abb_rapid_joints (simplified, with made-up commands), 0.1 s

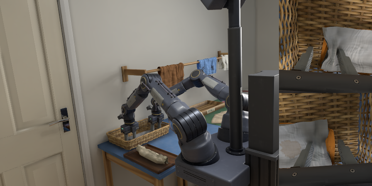R joints 9 69 29 64 121 -57 -145, 638 -134 31, 13 1 -99, 0 -100 -1, 50. L joints -22 72 -29 60 11 49 5, 636 90 31, 10 -3 -99, 1 -100 3, 50. Torso joints 523. Base. Camera -538 934 631, 76 -62 -20, -64 -76 -9
T_ROB_R: MoveAbsJ [9.4,69.0,28.8,64.2,121.5,-57.3,-144.5], v10, fine, tool0;
T_ROB_R: g_MoveTo 49.5;
T_ROB_L: MoveAbsJ [-22.1,71.7,-28.6,60.4,10.9,48.9,5.2], v10, fine, tool0;
T_ROB_L: g_MoveTo 50.0;
Set_torso [522.9];
Set_base [0.0,0.0,0.0];

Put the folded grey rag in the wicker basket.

T_ROB_R: MoveAbsJ [9.7,69.0,28.9,64.2,121.5,-57.3,-144.8], v20, fine, tool0;
T_ROB_R: g_MoveTo 25.5;
T_ROB_L: MoveAbsJ [-22.2,71.8,-28.9,60.4,10.7,49.0,5.5], v20, fine, tool0;
T_ROB_L: g_MoveTo 26.0;
Set_base [-0.1,-0.1,0.0];
